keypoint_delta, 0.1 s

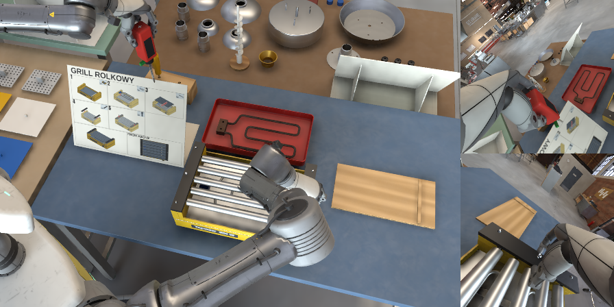R 176 1159 579, 2 100 0, 96 -2 -27, 17, tips 16 27 122, 18 73 123, 7 49 68, -11 47 60. L -272 801 902, 0 100 0, -66 0 -75, 36, tips 14 -24 134, 26 -76 135, 6 -76 135, -11 -47 60. Base. Camera 1280, -3 84 54, 100 4 0

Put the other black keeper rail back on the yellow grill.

R500499500496500501505500499t500499500i500501500m500499500r500499500 L500499500510500511491500489t506463487i498517495m500518493r500501500 B500500500
